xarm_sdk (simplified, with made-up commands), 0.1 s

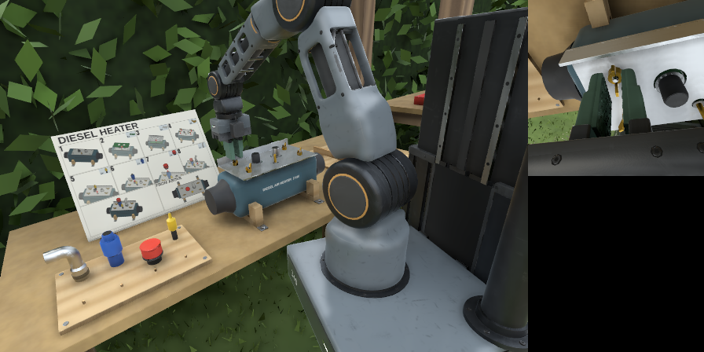R 240 -392 165, 0 0 -100, -94 -35 0, 14. Base. Camera 308 394 429, -17 -90 -40, -97 22 -8
arm.set_servo_cartesian([239.5, -392.4, 165.1, 179.9, 0.1, -69.7])
arm.set_gripper_position(127)
base.move(0.0, 0.0, 0.0)

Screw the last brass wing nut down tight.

arm.set_servo_cartesian([239.8, -392.0, 162.9, 179.9, 0.3, -69.7])
base.move(-0.1, 0.0, 0.0)
